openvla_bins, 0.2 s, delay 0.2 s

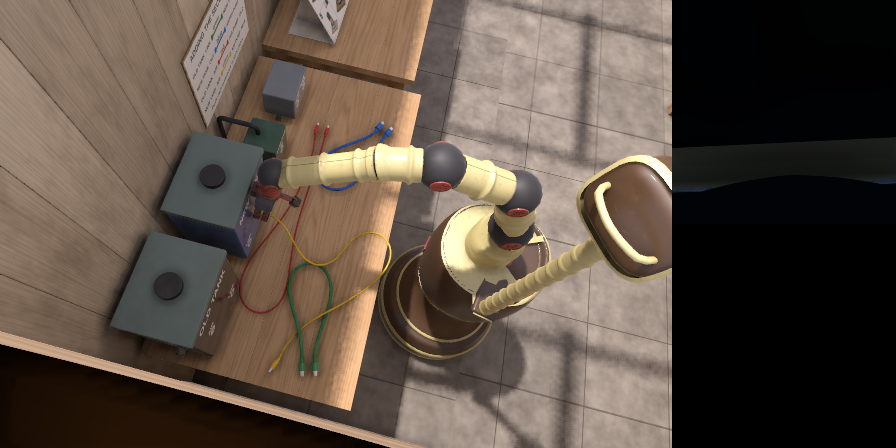R -226 -40 1407, -24 31 92, 26 -89 37, 26. Base. Camera 1454, 5 -36 -93

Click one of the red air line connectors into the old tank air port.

153 109 118 132 123 150 49 128 128 128
